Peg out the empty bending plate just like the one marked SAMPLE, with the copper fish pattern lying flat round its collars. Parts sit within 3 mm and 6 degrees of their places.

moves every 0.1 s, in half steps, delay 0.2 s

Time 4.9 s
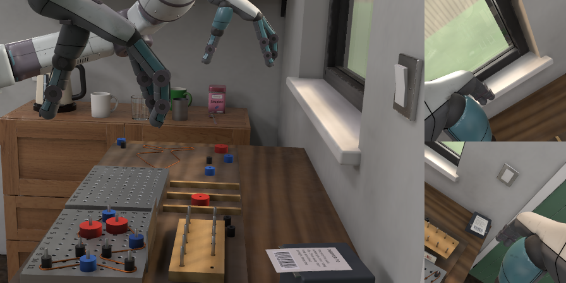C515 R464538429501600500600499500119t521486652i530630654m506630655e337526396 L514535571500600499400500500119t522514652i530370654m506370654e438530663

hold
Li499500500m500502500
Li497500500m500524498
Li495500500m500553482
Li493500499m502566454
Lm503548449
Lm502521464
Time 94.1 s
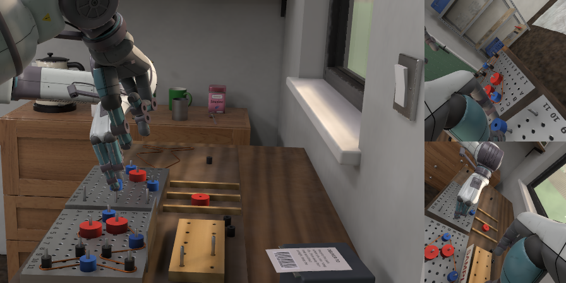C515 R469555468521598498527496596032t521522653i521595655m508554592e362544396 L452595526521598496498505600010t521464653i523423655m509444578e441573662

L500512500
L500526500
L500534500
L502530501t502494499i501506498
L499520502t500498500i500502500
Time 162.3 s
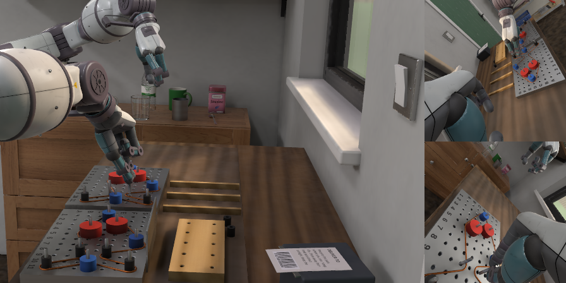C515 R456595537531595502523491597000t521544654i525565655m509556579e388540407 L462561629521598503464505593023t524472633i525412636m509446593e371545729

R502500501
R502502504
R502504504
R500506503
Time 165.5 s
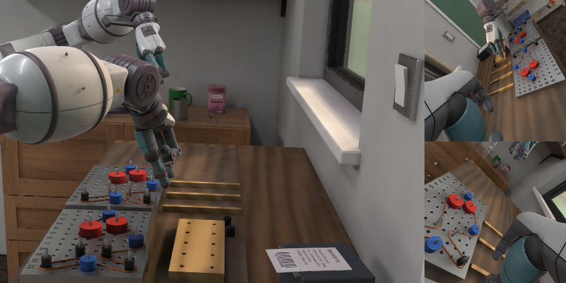C515 R480591522527596504516492598015t521533653i523583655m509554593e391543409 L462562629521598503464505593023t524472633i525412636m509446593e371545729

R582516443498494503500e535512520
R580520446497496505500e535514523
R571524452498496503500e535516523
R561524460496496502500e529510521
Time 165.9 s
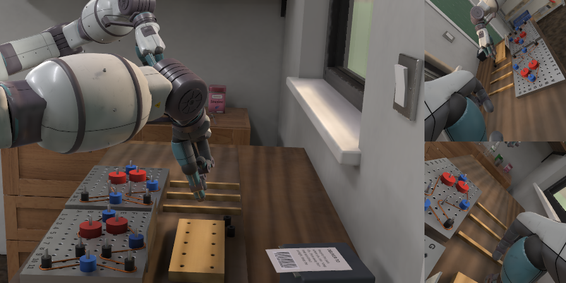C515 R498593510523597504511493599015t521533653i523583655m509554593e397544412 L462561629521598503464505593023t524472633i525412636m509446593e371545729

R541530470e521512515
R523530485
R509524494498500499500
R501512498
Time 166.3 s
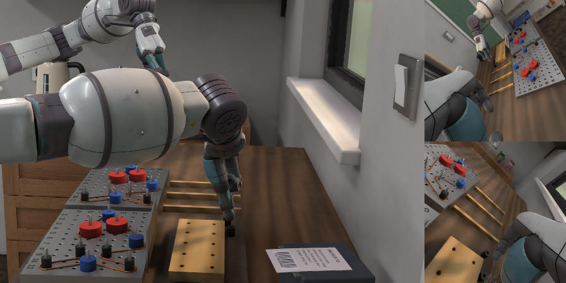C515 R510598501521598503508495600015t521533653i523583655m509554593e404548417 L462561629521598503464505593023t524472633i525412636m509446593e371545729

hold
R500500500500500500500
hold
R500500500
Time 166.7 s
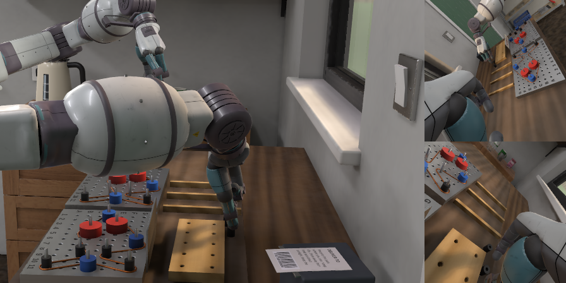C515 R511602500521598502508496600015t521533653i523583655m509554593e405549417 L462562629521598503464505593023t524472633i525412636m509446593e371544729

R500504500
R500512500
R500522500
R500526500
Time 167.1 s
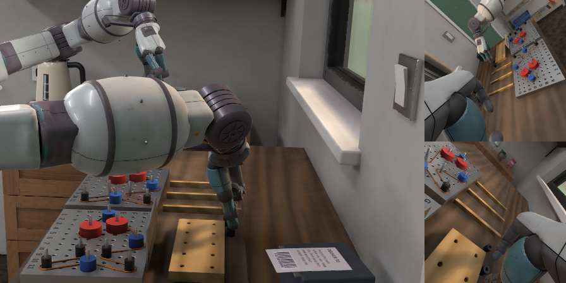C515 R512602500521598502508496600015t521533653i523583655m509554593e405549417 L462561629521598503464505593023t524472633i525412636m509446593e371544729

R500522500t500505500i500496500
R500514500t500506500i500494500
R500508500t500506500i500494500
Rt500505500i501494500
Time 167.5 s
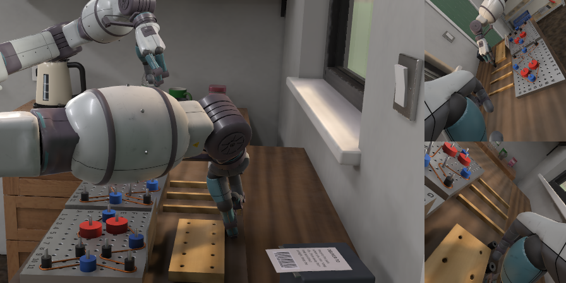C515 R512607500521598502508496600014t521534653i523582655m509554593e405550417 L462562629521598503464505593023t524472633i525412636m509446593e371544729

Rt500505500i501494500
Rt500505500i501494500
Rt500503500i500498500
R500492500t501504498i501496498
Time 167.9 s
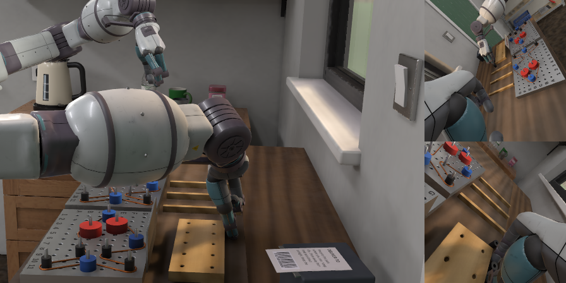C515 R511608500521598502508496600003t521541654i524575655m509554593e405551417 L462561629521598503464505593023t524472633i525412636m509446593e371544729

R500478500t501507497i501492497m500500496
R495456504
R486436510500498500500m500500496
R467426518500496500500m500500496
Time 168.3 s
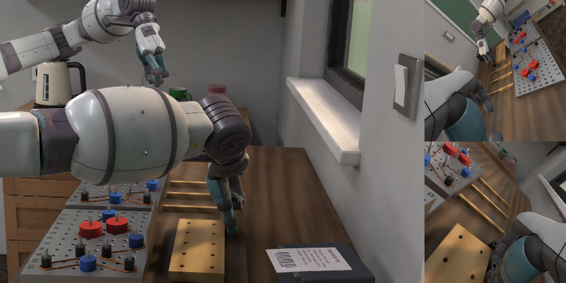C515 R512606500521598502508496600001t521542653i524573655m509554592e405550417 L462562629520598503464505593023t524472633i525412636m509446593e371544729

R446426530500492500500m500500496
R429438540500490500500m500500496e476482485
R417452547500490500500m500500496e476492483
R411468549500488503500
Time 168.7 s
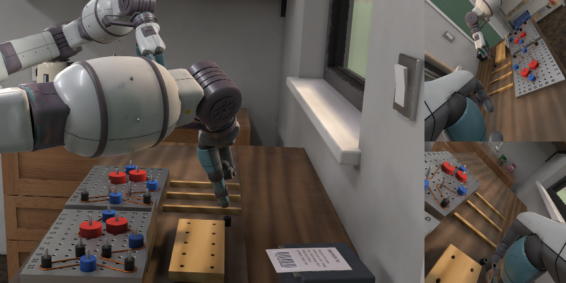C515 R505591504521598503505496600001t521542653i524573655m509554586e402544416 L462562629520598503464505593023t524472633i525412636m509446593e371544729

R408478553500486503500m500500496 L500500500
R407490554500486503500
R404496555502488501500
R404502555502488501500m500501498
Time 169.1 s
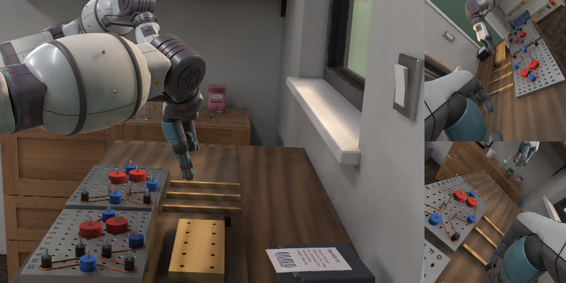C515 R486583514521598505497496600001t521542653i524573655m509554582e397542412 L462561629520598503464505593023t524472633i525412636m509446593e371545729

R406508553502488501500e487506491
R408516553500486503500
R412524551500486503500
R423528546500488503500
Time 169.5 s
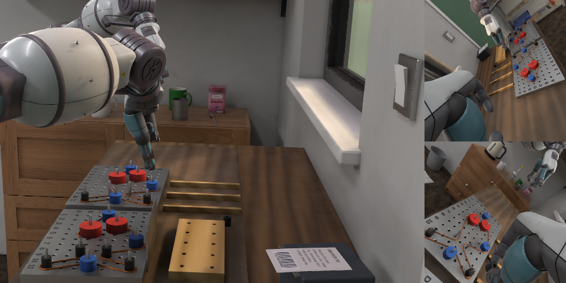C515 R466583526521598506488496599002t521542653i524573655m509555579e392541410 L462561629520598503464505593023t524472633i525412636m509446593e371544730

R436530538502492501500
R454530526502494501500
R472528515
R488522506502498501500
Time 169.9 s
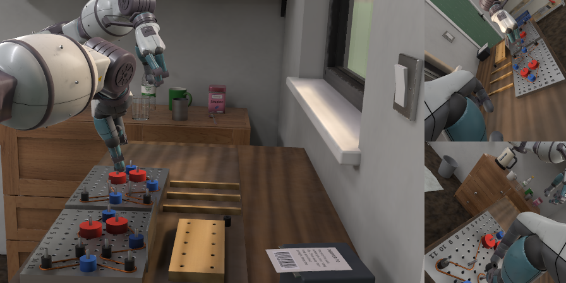C515 R450588536520598508480496598002t521542653i524573655m509555578e392541409 L462562629520598503464505593023t524472633i525412636m509446593e371544730

hold
hold
hold
R502504501e503512500
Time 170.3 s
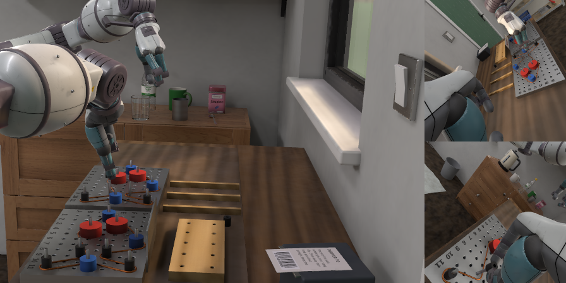C515 R446593538519598509478496598002t521542653i524573655m509555578e392542409 L462562629520598503464505593023t524472633i525412636m509446593e371544730

R503510502e504512501
R502514501
R502512501
hold
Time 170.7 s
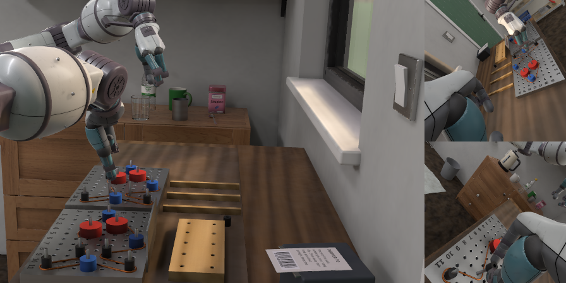C515 R446594538519598509478495597002t521542653i524573655m509555578e392544409 L461562629521598503464505593023t524472633i525412636m509446593e371545730

hold
R500502500
hold
hold
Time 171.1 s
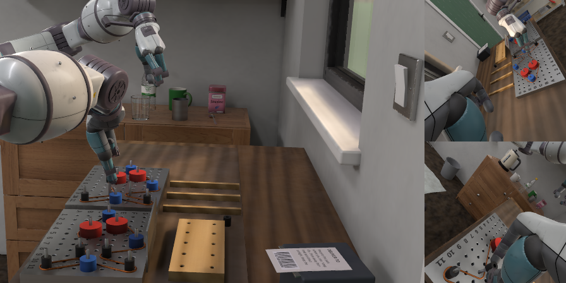C515 R446596538519598509478495597002t521542653i524573655m509555578e393544409 L462561629521598503464505593023t524472633i525412636m509446593e371545729

hold
R498510499
R500524497
R501532498
R501532498t501505499i501495498
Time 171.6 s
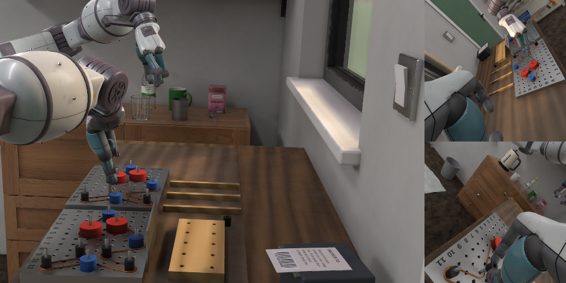C515 R446596538519598509478495598002t521542653i524573655m509555578e392544409 L462561629521598503464505593023t524472633i525412636m509446593e371545729

R500522500t500502500i500498500
R500510500t500499500i500501500
hold
Rt500499500i500501500
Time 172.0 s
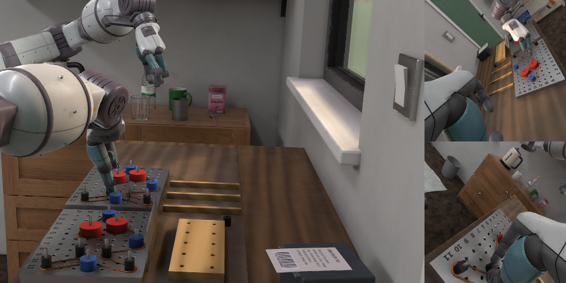C515 R446603538519598509478495597002t521541653i524573655m509555578e392546409 L462562629520598503464505593023t524472633i525412636m509446593e371545729

Rt500499500i500501500
Rt500496500i499503500
Rt500493500i499507499m500499503
Rt500492500m500499505
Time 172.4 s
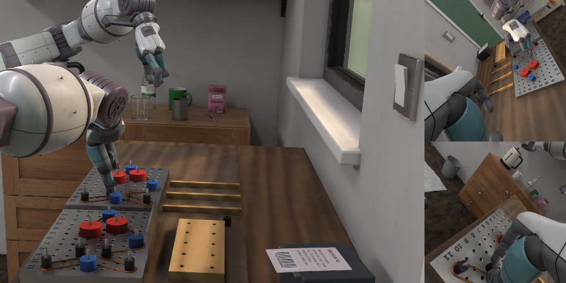C515 R446603538519598509478495598004t521541653i524575655m509555578e393546409 L462561629521598503464505593023t524472633i525412636m509446593e371545729

Rt501493500m500499510
R500498500t501494501i500501501m500501507
R500484500m500500504
R501468498i500501500m499500503
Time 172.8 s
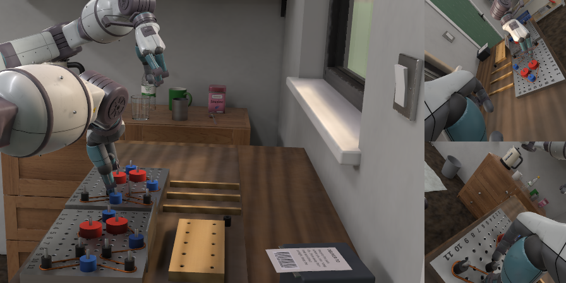C515 R446603538519598509478495597013t521534652i523581654m509554584e393546409 L462562629521598503464505593023t524472633i525412636m509446593e371545729

R505446496m499500503
R516432494500498500500t500502500e504480505
R540430485500494500500t500503500m500500503e513484512
R566442476499490502500e522490513
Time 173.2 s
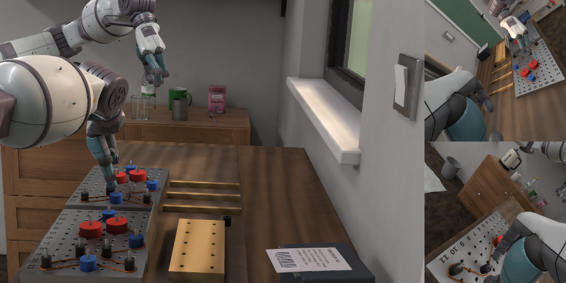C515 R447596537519598509478495598018t522530654i523582655m508554590e392544409 L462562629521598503464505593023t524472633i525412636m509446593e371545729

R585460467499488502500e530498519
R593478463500488500500
R596494463500488500500
R598502462498488499500
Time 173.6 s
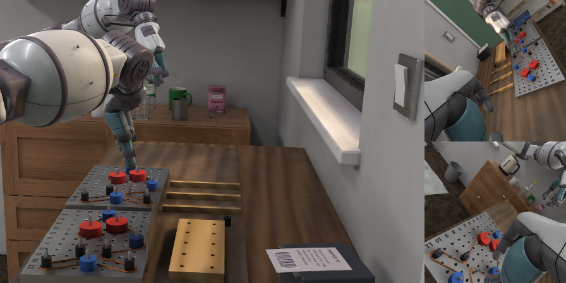C515 R459583533519598510472495596016t522533654i523583655m508554593e396541412 L462561629521598503464505593023t524472633i525412636m509446593e371544730

R597512464498488499500
R596518463498488499500e548512536
R594526461497488500500e549520538
R593532463498488499500 Le500500500
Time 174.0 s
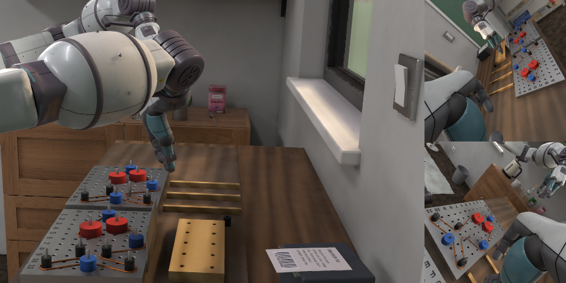C515 R479583525518598512463495593015t522533654i523583655m508554593e404542418 L462561629521598503464505593023t524472633i525412636m509446593e371545729

R588540467498488499500
R581540469497490498500e547518544
R565552475497492498500e538524537
R549550483498494499500e529522528
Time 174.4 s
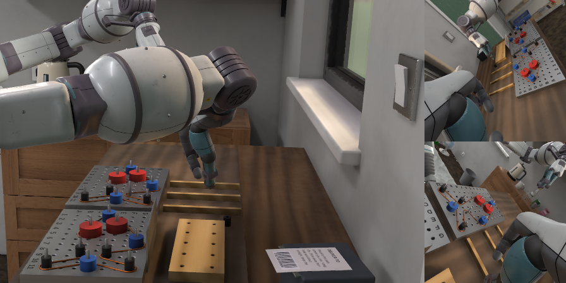C515 R499589517516598514455495589015t522533654i523583655m508554593e414545426 L462561629521598503464505593023t524472633i525412636m509446593e371544729

R527542490
R511540495
R504514498
hold
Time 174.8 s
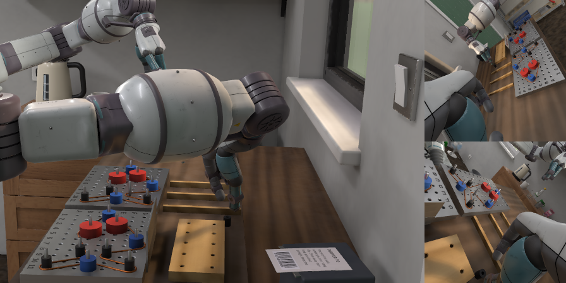C515 R509600513515598514450495587015t522533654i523583655m508554593e421551432 L462562629520598503464505593023t524472633i525412636m509446593e371545729

hold
hold
R502510501
R500520503
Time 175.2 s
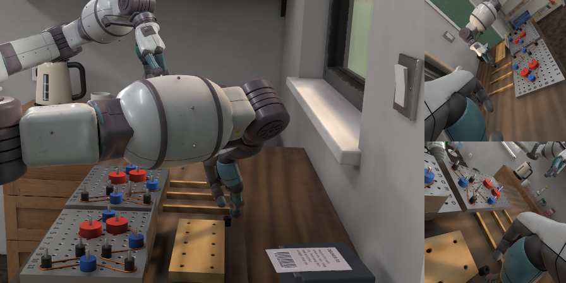C515 R510601512516598514451496587015t522533654i523583655m508554593e421551432 L461561629521598503464505593023t524472633i525412636m509446593e371545729

R499526502
R500524500t500502500i500499500
R500518500t499506499i500496500
R500512500t499506500
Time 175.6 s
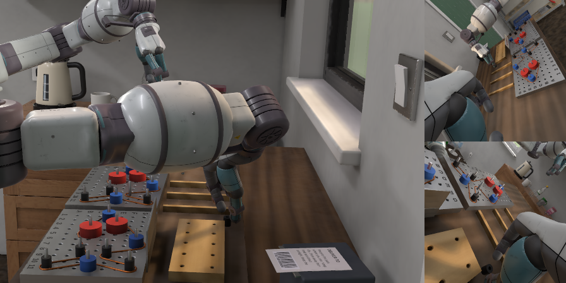C515 R510605513516598514451496587015t522533654i523583655m508554593e421552432 L462562629521598503464505593023t524472633i525412636m509446593e371545729

Rt500505500i500496500
Rt500504500i500496500
Rt500505500i500496500
Ri500496500
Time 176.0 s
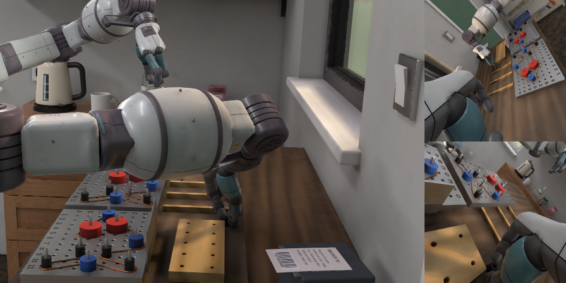C515 R510608513516598514451496587008t521538653i523579655m508554593e421553432 L462562629521598503464505593023t524472633i525412636m509446593e371545729

Rt500504500i500496500
R500498500t500501500i500499500
R499486502t501504499i501496499m500500498
R495470504500502500500t501506498i501495498m500499496
